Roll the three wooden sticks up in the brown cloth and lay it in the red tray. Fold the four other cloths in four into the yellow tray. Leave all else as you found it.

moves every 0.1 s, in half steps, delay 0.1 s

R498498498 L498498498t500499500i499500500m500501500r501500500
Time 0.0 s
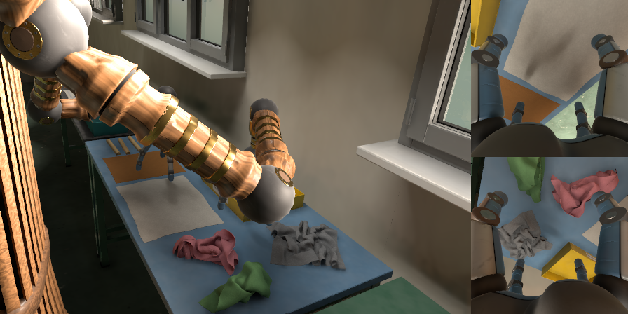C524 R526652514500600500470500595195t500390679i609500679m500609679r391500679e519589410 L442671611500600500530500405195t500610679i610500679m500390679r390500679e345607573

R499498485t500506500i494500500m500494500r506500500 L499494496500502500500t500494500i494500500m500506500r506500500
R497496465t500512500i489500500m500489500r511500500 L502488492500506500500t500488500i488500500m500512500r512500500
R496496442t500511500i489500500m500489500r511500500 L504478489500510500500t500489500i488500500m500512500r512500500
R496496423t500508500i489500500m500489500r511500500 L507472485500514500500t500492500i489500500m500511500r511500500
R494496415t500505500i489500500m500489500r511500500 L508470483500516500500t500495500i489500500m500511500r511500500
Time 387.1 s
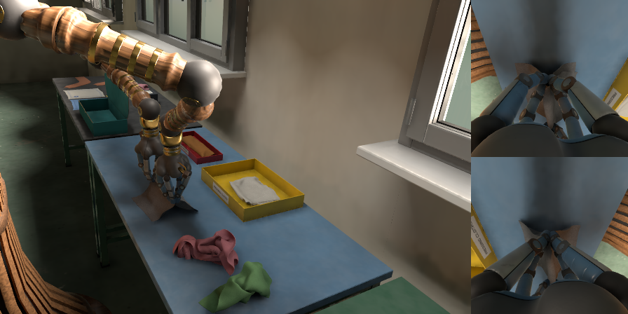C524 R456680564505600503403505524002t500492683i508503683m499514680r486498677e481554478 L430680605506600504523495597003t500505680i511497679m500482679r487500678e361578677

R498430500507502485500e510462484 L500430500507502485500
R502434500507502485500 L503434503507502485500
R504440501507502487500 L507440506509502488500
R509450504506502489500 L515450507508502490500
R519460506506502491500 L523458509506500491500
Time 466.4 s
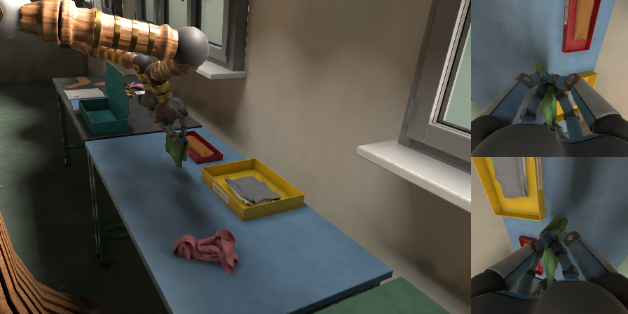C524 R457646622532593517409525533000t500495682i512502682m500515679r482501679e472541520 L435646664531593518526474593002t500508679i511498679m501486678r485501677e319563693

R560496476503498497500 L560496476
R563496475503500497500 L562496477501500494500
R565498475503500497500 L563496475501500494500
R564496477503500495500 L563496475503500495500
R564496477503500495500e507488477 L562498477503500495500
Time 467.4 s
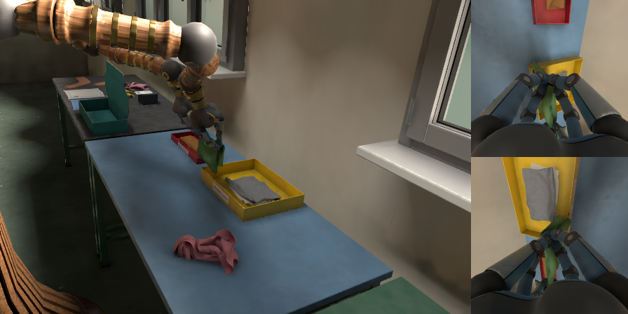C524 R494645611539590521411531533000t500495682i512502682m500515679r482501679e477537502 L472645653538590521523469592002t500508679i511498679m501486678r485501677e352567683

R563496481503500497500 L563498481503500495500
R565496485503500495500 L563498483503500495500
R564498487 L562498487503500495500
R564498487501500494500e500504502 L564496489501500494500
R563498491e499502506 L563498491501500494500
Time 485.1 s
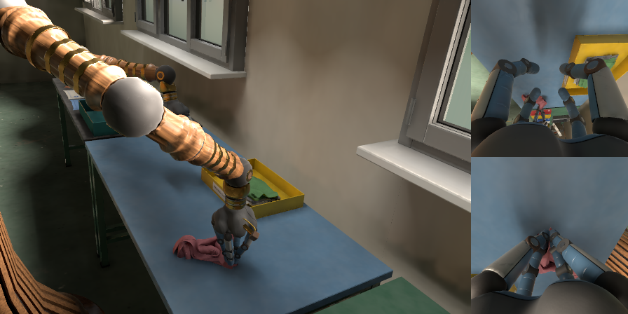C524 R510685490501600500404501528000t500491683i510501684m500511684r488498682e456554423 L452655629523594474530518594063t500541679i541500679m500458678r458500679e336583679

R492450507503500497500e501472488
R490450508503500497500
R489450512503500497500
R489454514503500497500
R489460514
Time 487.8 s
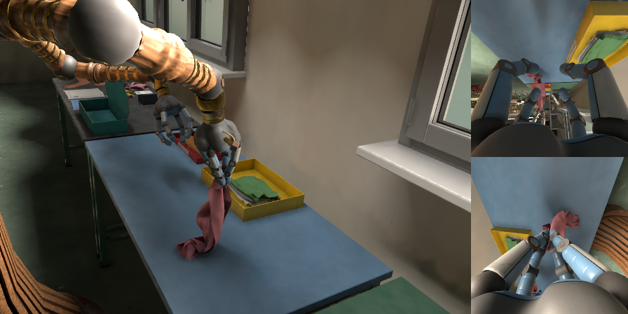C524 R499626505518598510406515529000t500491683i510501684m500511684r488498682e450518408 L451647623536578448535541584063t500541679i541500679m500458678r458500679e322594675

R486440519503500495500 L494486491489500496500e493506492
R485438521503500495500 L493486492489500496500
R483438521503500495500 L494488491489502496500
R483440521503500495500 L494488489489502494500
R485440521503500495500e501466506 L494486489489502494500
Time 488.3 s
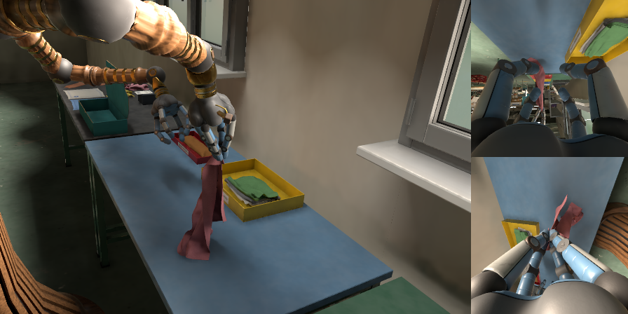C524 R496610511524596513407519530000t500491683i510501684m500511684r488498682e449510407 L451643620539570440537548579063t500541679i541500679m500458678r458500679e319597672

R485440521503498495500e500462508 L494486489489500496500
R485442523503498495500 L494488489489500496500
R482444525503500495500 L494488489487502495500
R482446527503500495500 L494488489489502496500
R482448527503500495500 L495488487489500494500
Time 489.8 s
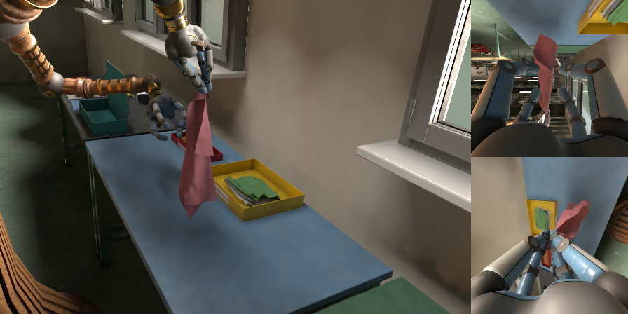C524 R481569537538590521410531532000t500491683i510501684m500511684r488498682e453486420 L448633609544542420548564560063t500541679i541500679m500458678r458500679e313609660

R476474536e532526533 L497492487493500496500
R482482527500500498500e527522528 L496494489492500498500
R488488520500500498500 L498496491
R492492510 L497496495498500498500
hold
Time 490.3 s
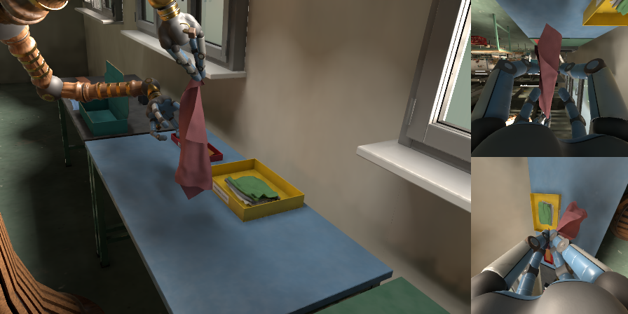C524 R476563547541589522411533532000t500491683i510501684m500511684r488498682e459488428 L449631606544535418550567556063t500541679i541500679m500458678r458500679e313612657

hold
hold
L498500500
hold
L498500500e507492508
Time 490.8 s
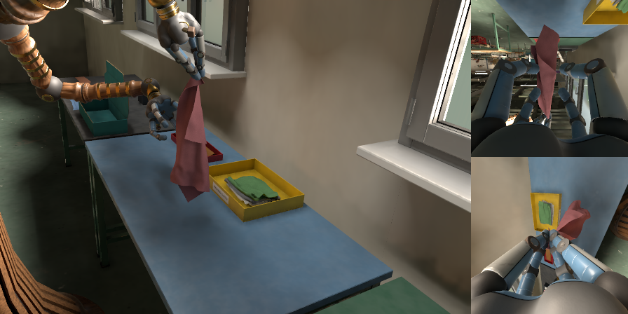C524 R476562547541588522411533532000t500491683i510501684m500511684r488498682e459488429 L448631605545535418550566555063t500541679i541500679m500458678r458500679e313612656

R498500500 L498500500
L498500500
hold
hold
hold
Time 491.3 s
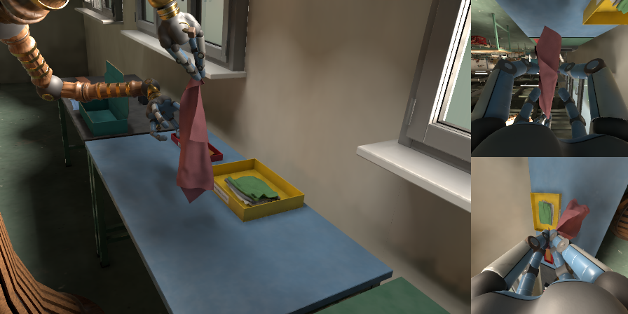C524 R476563547541589522411533532000t500491683i510501684m500511684r488498682e459488429 L449632605545535418550566555063t500541679i541500679m500458678r458500679e313611657

hold
hold
hold
hold
hold
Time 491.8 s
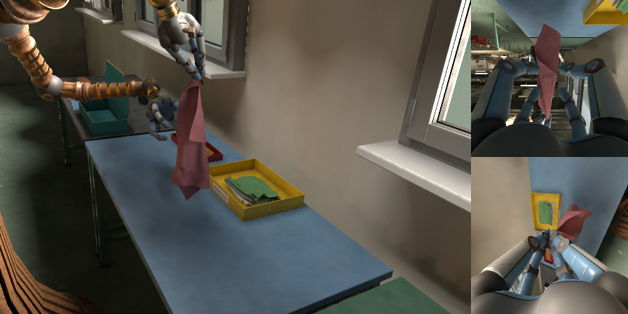C524 R476562547541588522411533532000t500491683i510501684m500511684r488498682e459488429 L449632605545535418550566555063t500541679i541500679m500458678r458500679e313611657

hold
hold
hold
hold
hold
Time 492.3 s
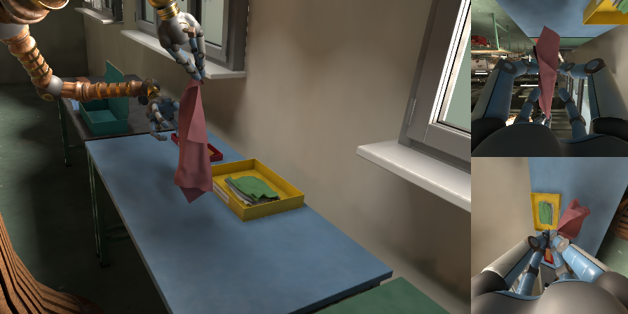C524 R476562547541588522411533532000t500491683i510501684m500511684r488498682e459488429 L449632605545535418550566555063t500541679i541500679m500458678r458500679e313611657

hold
hold
hold
hold
hold
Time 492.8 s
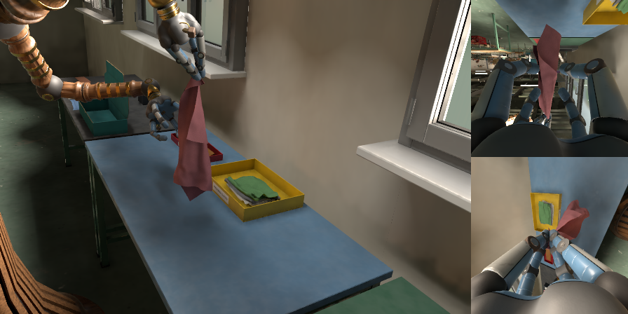C524 R476562547541588522411533532000t500491683i510501684m500511684r488498682e459488429 L449632605545535418550566555063t500541679i541500679m500458678r458500679e313611657

hold
hold
hold
hold
hold
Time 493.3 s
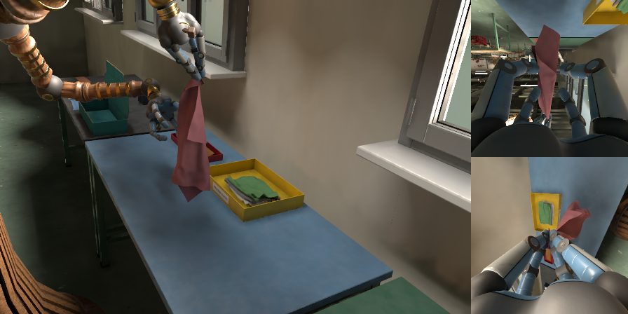C524 R476562547541588522411533532000t500491683i510501684m500511684r488498682e459488429 L449632605545535418550566555063t500541679i541500679m500458678r458500679e313611657

hold
hold
hold
hold
hold
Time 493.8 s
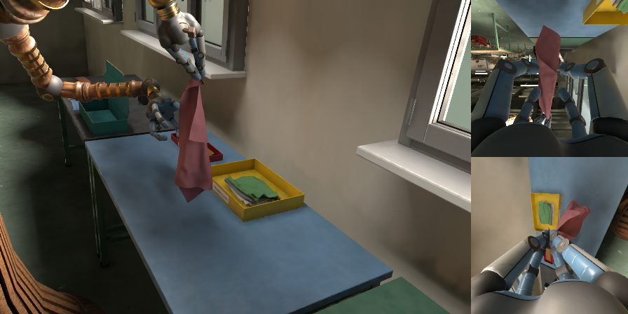C524 R476562547541588522411533532000t500491683i510501684m500511684r488498682e459488429 L449632605545535418550566555063t500541679i541500679m500458678r458500679e313611657

hold
hold
hold
hold
hold
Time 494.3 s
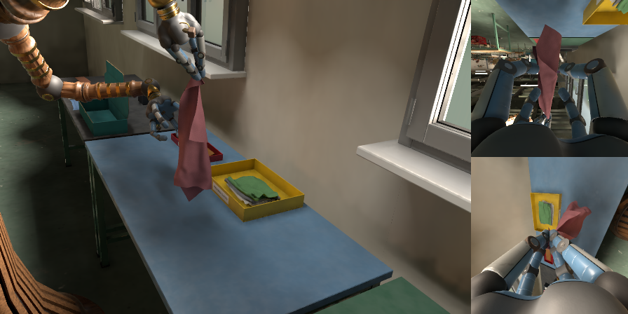C524 R476562547541588522411533532000t500491683i510501684m500511684r488498682e459488429 L449632605545535418550566555063t500541679i541500679m500458678r458500679e313611657

hold
hold
hold
hold
hold
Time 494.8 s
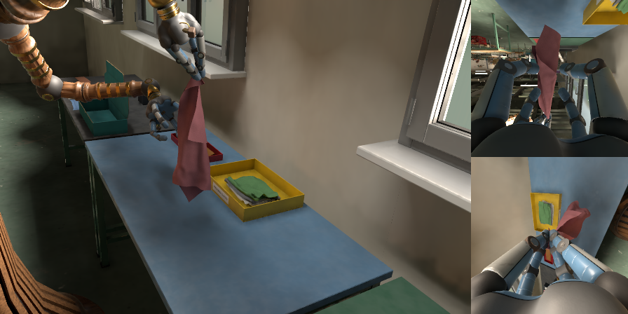C524 R476562547541588522411533532000t500491683i510501684m500511684r488498682e459488429 L449632605545535418550566555063t500541679i541500679m500458678r458500679e313611657

hold
hold
hold
hold
hold
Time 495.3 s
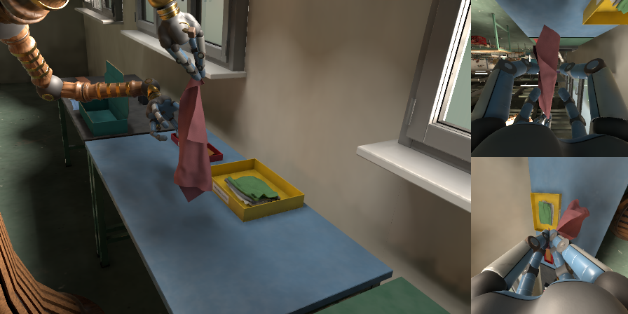C524 R476562547541588522411533532000t500491683i510501684m500511684r488498682e459488429 L449632605545535418550566555063t500541679i541500679m500458678r458500679e313611657

hold
hold
hold
hold
hold
hold
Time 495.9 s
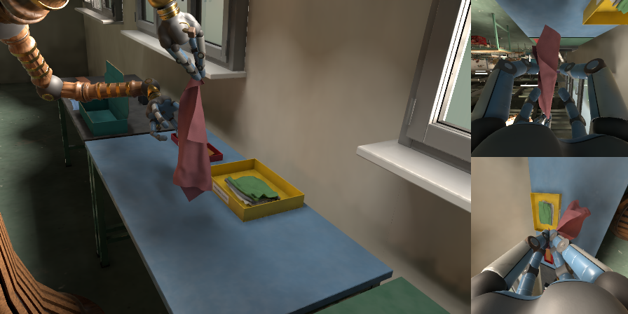C524 R476562547541588522411533532000t500491683i510501684m500511684r488498682e459488429 L449632605545535418550566555063t500541679i541500679m500458678r458500679e313611657

hold
hold
hold
hold
hold
hold
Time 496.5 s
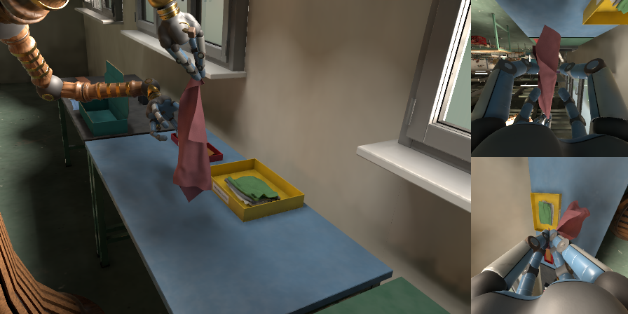C524 R476562547541588522411533532000t500491683i510501684m500511684r488498682e459488429 L449632605545535418550566555063t500541679i541500679m500458678r458500679e313611657

hold
hold
hold
hold
hold
hold
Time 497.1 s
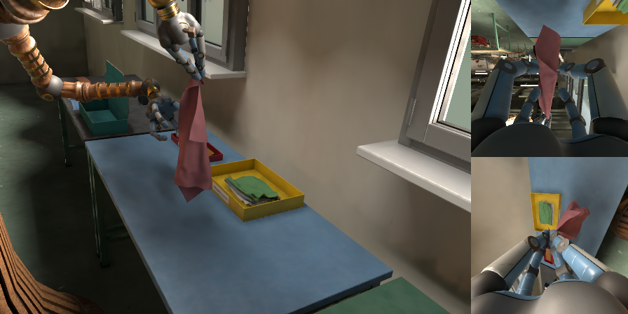C524 R476562547541588522411533532000t500491683i510501684m500511684r488498682e459488429 L449632605545535418550566555063t500541679i541500679m500458678r458500679e313611657

hold
hold
hold
hold
hold
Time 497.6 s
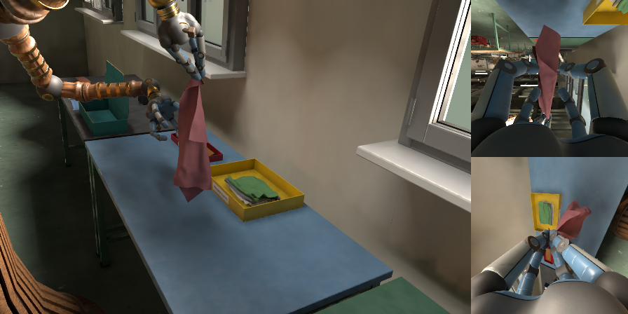C524 R476562547541588522411533532000t500491683i510501684m500511684r488498682e459488429 L449632605545535418550566555063t500541679i541500679m500458678r458500679e313611657

hold
hold
hold
hold
hold
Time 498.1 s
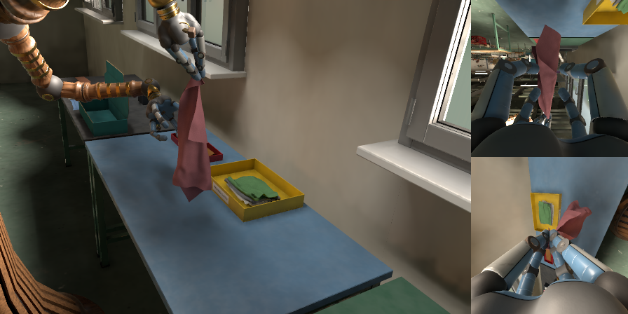C524 R476562547541588522411533532000t500491683i510501684m500511684r488498682e459488429 L449632605545535418550566555063t500541679i541500679m500458678r458500679e313611657

hold
hold
hold
hold
hold
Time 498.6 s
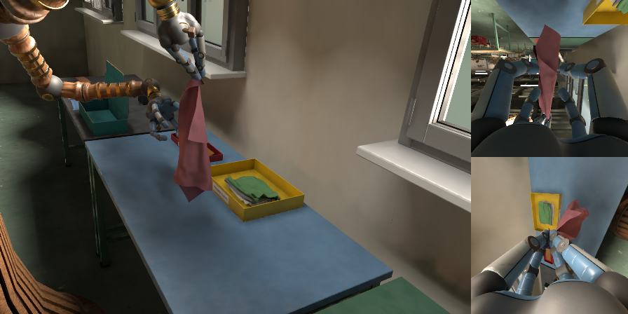C524 R476562547541588522411533532000t500491683i510501684m500511684r488498682e459488429 L449632605545535418550566555063t500541679i541500679m500458678r458500679e313611657

hold
R496498499498494498500 L498502500
R496498499495488495500 L498506498
R497498497491480494500 L499510494
R494498499489476494500 L501514494
R494496499487474493500 L501514494
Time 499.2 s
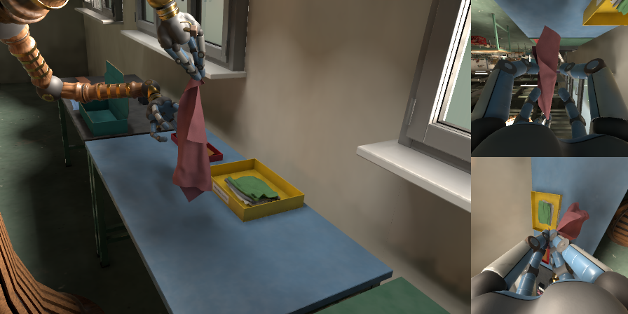C524 R476562547541588523410537522000t500491683i510501684m500511684r488498682e459487428 L449633605545535418550566555063t500541679i541500679m500458678r458500679e313612656

R496496499487474493500 L499514494
R496498499489474494500 L499514494498500500500
R496498499489474494500 L501512496
R496498499487474493500e505508503 L501512494
R496498499487474493500e512530501 L499514494
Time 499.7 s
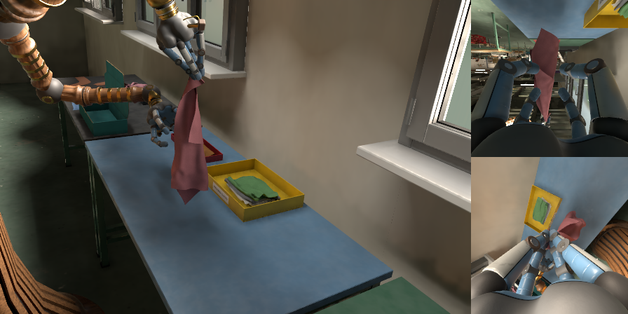C524 R476562547541588523410544494000t500491683i510501684m500511684r488498682e458485428 L450637603545534417551567555063t500541679i541500679m500458678r458500679e314613654

R496498499487474493500 L499514494
R497496497487474493500 L501514494
R494496499489474494500 L499514494
R494496499489474494500 L499514496498500498500
R494498499487474493500 L501514496
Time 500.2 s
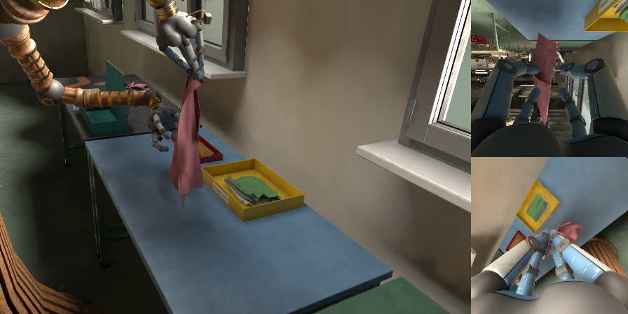C524 R475562547541588523418547466000t500491683i510501684m500511684r488499682e458487428 L451642602545534417551567554063t500541679i541500679m500458678r458500679e315615652

R494498499487474493500 L501512496
R496498499487474493500 L501512496
R496498499489474494500 L499514494e508498502
R494496499489474494500 L499514494
R494496499487474493500 L499514494
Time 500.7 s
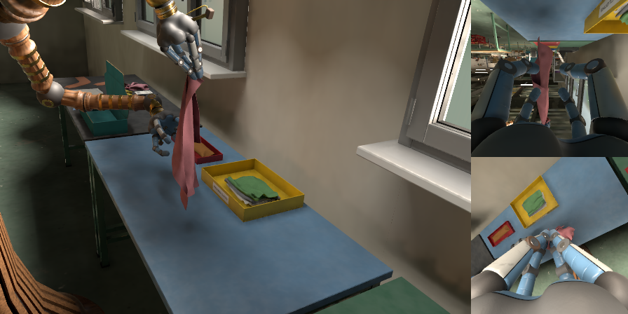C524 R475562546541588523433546441000t500491683i510501684m500511684r488499682e457485428 L451646600545533417551567554063t500541679i541500679m500458678r458500679e316616650

R494498499487474493500e508516502 L499514494
R496498499489474494500e513536499 L501514494498500500500
R496498499489474494500e510526500 L501514494
R496498499487474493500 L501512494
R496498499489476494500 L501512496
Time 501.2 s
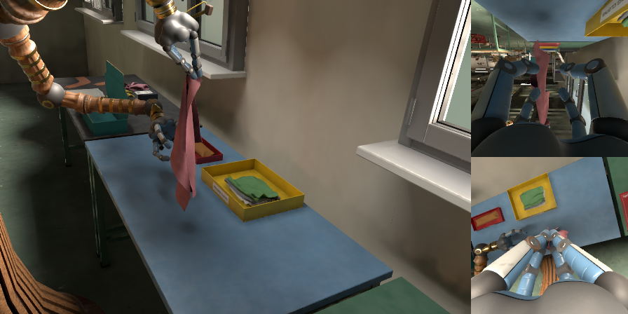C524 R474561546541588523454542422000t500491683i510501684m500511684r488499682e458488427 L452650599545532416551567553063t500541679i541500679m500458678r458500679e317617648

R494496499491480494500 L498510498
R494496499493486496500 L498506498
R496498501495490497500 L498502498
hold
L498500500
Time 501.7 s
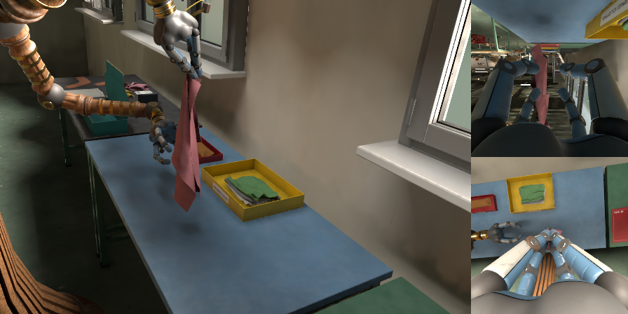C524 R474561546541588522471536412000t500491683i510501684m500511684r488499682e458487428 L453653598545532417551567553063t500541679i541500679m500458678r458500679e318617647

hold
hold
hold
hold
R496498499 L496498499
